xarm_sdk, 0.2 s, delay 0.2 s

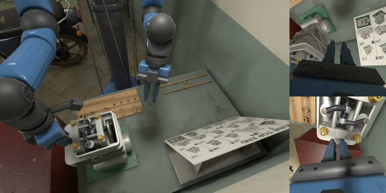R 634 -141 275, 0 0 -100, 85 53 0, 15. L 528 137 276, 39 -16 -91, 38 92 0, 20. Base. Camera 803 72 714, -54 9 -84, 15 99 1
right.set_servo_cartesian([634.1, -141.4, 275.0, -179.9, -0.2, 122.3])
right.set_gripper_position(135)
left.set_servo_cartesian([527.8, 137.0, 276.1, 180.0, 25.0, 157.4])
left.set_gripper_position(180)
base.move(0.0, 0.0, 0.0)

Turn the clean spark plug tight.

right.set_servo_cartesian([633.9, -141.2, 275.4, -179.9, -0.2, 170.3])
left.set_servo_cartesian([527.9, 136.9, 276.0, 180.0, 25.0, 157.4])
base.move(0.0, -0.1, 0.0)
